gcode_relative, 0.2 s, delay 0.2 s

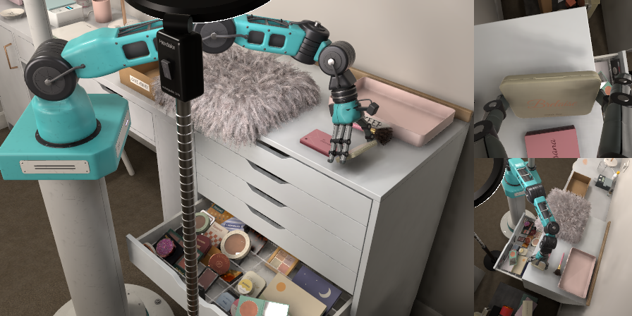R 741 -81 494, 26 -33 -91, -77 -63 1, 92, tips 0 -55 121, 19 72 119, 0 51 124, -19 72 119. Camera 442 -1106 1193, 1 82 -58, 100 -1 0

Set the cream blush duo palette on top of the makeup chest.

G91 G1 X2.2 Y-1.3 Z-10.6 A0.0 B0.0 C0.0 S76.3
